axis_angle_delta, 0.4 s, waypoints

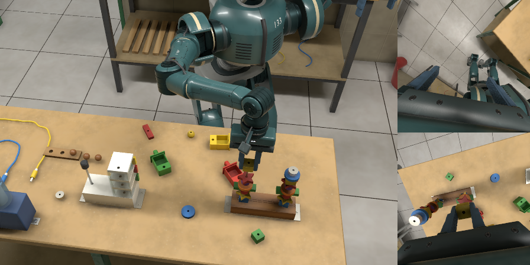R 585 -263 214, 11 -7 -99, -49 -87 1, 27. L 272 315 376, 0 0 -100, 0 -100 0, 110. Base. Camera 1172 -633 1114, -62 24 -75, 36 93 0

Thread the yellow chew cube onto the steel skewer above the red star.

right position: -0.1 0.1 -2.5; rotation: -0.44 -0.90 0.00 4.5; gripper: 2.3
left position: 0.0 0.0 0.0
